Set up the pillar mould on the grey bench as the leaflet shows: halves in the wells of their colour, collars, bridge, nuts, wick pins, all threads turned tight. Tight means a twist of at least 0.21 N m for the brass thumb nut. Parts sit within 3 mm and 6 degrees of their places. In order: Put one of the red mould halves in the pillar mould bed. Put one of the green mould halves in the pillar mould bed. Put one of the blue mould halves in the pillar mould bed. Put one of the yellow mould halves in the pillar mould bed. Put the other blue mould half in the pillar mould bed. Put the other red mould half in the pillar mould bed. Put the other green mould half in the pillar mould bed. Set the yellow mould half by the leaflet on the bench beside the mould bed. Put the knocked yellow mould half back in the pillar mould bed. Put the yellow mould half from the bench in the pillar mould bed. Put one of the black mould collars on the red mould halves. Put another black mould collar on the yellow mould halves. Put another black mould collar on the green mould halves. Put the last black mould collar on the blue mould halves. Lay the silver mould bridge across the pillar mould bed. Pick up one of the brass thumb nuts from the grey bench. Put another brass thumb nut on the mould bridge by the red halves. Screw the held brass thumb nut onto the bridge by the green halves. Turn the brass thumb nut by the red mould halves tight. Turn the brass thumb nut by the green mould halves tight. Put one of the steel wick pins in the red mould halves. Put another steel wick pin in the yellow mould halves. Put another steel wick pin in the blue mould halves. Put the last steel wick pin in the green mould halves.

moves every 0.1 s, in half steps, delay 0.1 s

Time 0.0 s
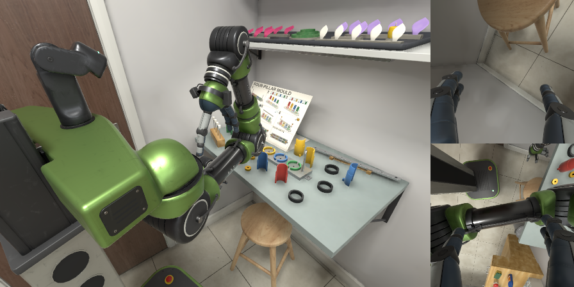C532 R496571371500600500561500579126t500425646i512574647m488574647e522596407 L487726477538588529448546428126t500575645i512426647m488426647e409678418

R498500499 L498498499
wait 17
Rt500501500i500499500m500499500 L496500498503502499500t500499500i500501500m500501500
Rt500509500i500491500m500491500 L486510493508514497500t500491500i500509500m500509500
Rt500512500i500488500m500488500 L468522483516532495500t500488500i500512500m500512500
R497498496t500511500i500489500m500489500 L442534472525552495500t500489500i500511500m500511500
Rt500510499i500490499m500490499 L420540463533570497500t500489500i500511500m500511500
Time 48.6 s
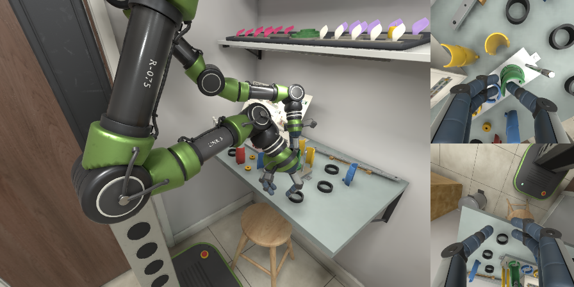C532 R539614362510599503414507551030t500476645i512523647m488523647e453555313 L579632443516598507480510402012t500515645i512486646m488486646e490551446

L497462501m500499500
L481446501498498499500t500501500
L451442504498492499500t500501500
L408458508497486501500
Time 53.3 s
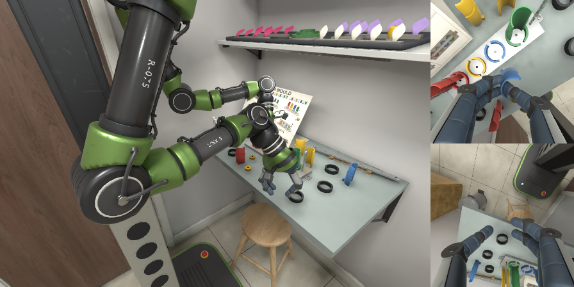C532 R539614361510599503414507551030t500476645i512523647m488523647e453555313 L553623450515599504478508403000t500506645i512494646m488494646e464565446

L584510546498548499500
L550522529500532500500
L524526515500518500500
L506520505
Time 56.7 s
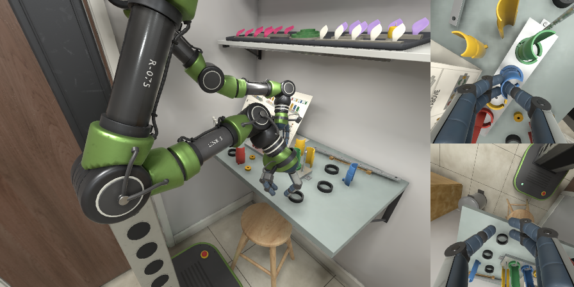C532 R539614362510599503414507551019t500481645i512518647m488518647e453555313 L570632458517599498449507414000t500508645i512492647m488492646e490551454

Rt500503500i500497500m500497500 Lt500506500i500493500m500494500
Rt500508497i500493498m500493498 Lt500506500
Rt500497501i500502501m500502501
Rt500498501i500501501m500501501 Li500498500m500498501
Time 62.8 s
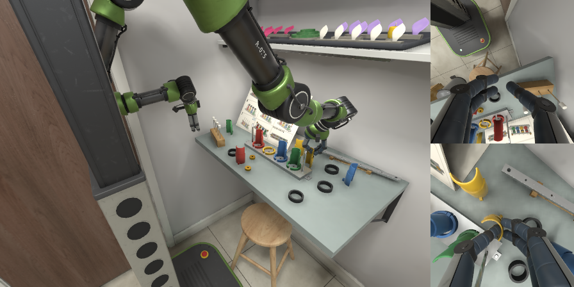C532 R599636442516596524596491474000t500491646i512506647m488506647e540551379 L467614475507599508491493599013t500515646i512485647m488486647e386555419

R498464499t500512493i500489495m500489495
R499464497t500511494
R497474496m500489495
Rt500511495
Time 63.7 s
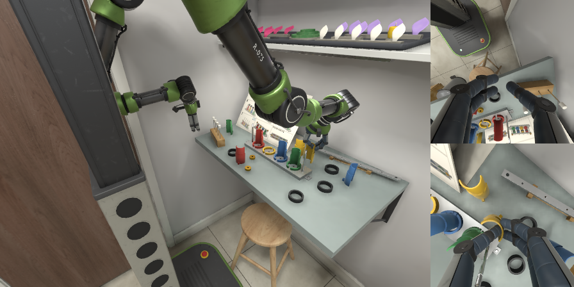C532 R599630442515596524596491474000t500492645i512505646m488506646e538553377 L467614475507600508491493599013t500515646i512485647m488486647e386555419

R461432527506492501500
R441424544511488501500
R421424565514484498500
R411432580518484496500
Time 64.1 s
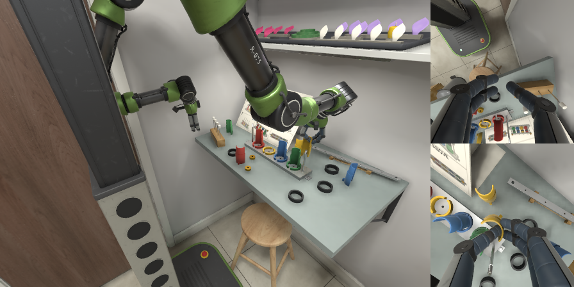C532 R595621446514595528597492477000t500492645i512505646m488506646e534556376 L467614475507600508491493599013t500515646i512485647m488486647e386555419

R404458594515486492500
R399488598512488490500
R395522589498490495500
R395546572488492501500
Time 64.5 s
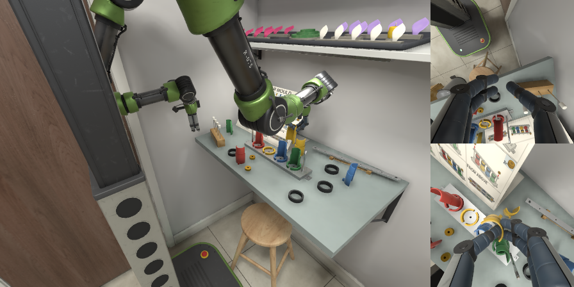C532 R580613460515592536598490484000t500492645i512505646m488506646e526559378 L467614475507599508491493599013t500515646i512485647m488486647e386555419

R408558547480494503500
R428562526479496505500 L499500497
R452554511
R474546502492500503500
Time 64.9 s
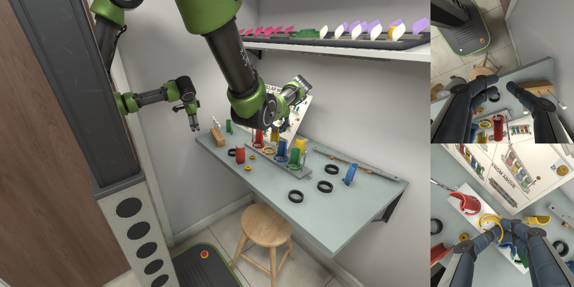C532 R564623470513595528599490489000t500492645i512505646m488505646e522557385 L467614476507599507491493599013t500515646i512485647m488486647e386555420

R488530498
hold
hold
hold
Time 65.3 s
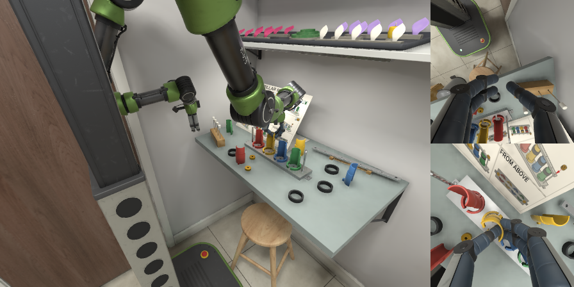C532 R562628470512596525599490489000t500492645i512505646m488505646e522557386 L467614475507599507491493599013t500515646i512485647m488486647e386555420

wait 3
R499500497
R499504497
R500508496
R499510497
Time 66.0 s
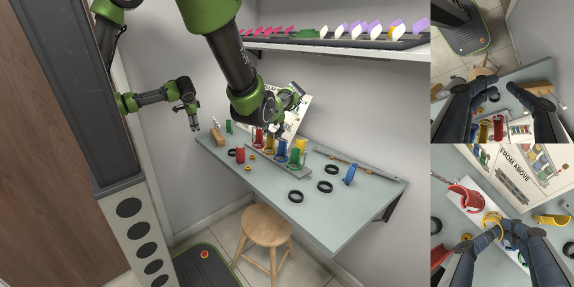C532 R562628470512596525599490489000t500492645i512505646m488505646e522557386 L467614475507600507491493599013t500515646i512485647m488486647e386555420

R499508497
R499508497
R499508497
R499510497
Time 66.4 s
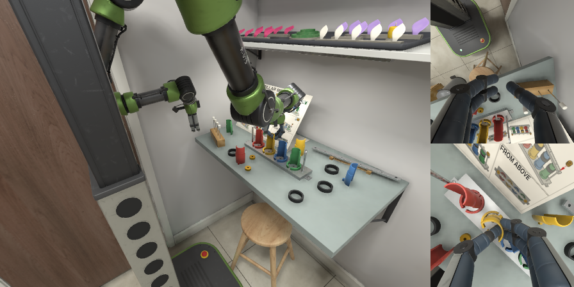C532 R562630470512596525599490489000t500493645i512505646m488505646e522557386 L467614475507599507491493599013t500515646i512485647m488486647e386555420

R499498497
Rt500510496m500489495
hold
hold
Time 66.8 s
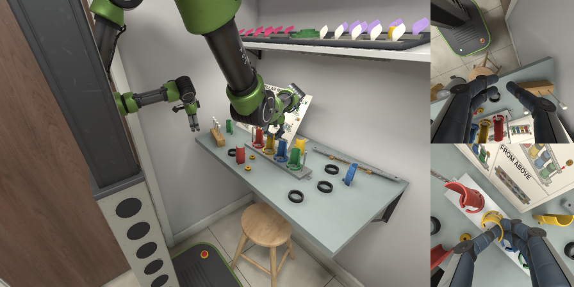C532 R562630470512596525599490489000t500492645i512504646m488505646e522557386 L467614475507599507491493599013t500515646i512485647m488486647e386555420

hold
hold
R497498496
R497496496
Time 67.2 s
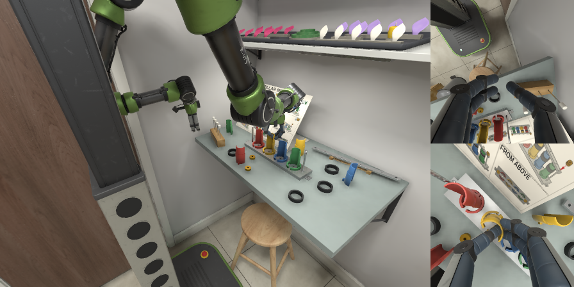C532 R562630470512596525599490489000t500492645i512504646m488505646e522557386 L467614475507599507491493599013t500515646i512485647m488486647e386555420

R496494498
R496496498498498499500
R496500498
R497504496
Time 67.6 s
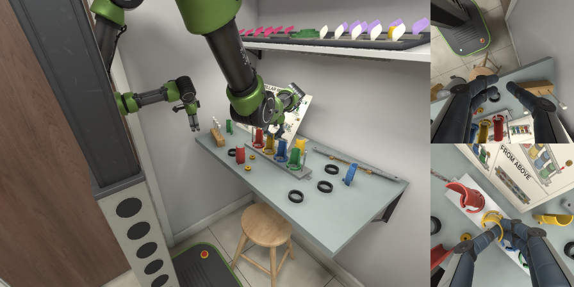C532 R562629470512596525599490489000t500492645i512504646m488505646e521557386 L467614475507600507491493599013t500515646i512485647m488486647e386555420

R499506497
R499506497
R499508497
R499498497
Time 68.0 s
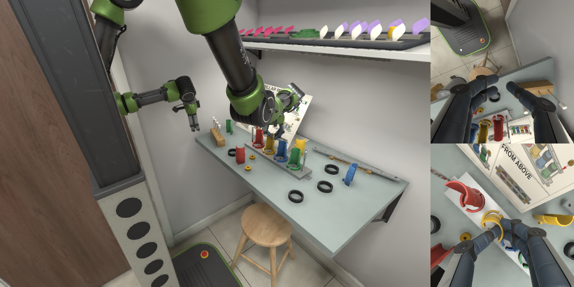C532 R561630470512596525599490490000t500492645i512504646m488505646e522557386 L467614475507599508491493599013t500515646i512485647m488486647e386555420

hold
hold
hold
hold
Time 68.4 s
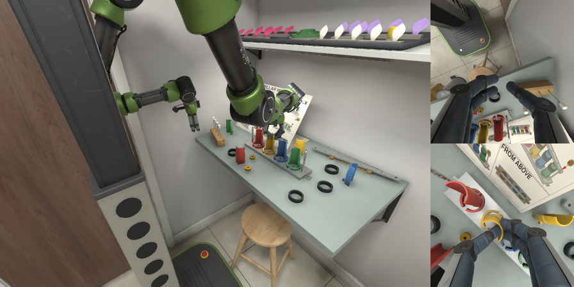C532 R562630470512596525599490490000t500492645i512504646m488505646e522557386 L467614475507600507491493599013t500515646i512485647m488486647e386555420

hold
hold
R498496499
R498494499
R499492502
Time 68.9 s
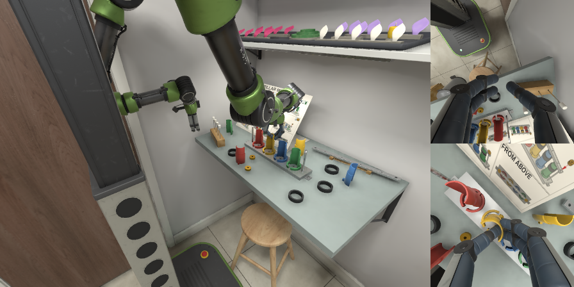C532 R561629470512596524599490490000t500492645i512504646m488505646e521557386 L467614475507599507491493599013t500515646i512485647m488486647e386555420

R498494504
R498498504
R499502502
R498506499
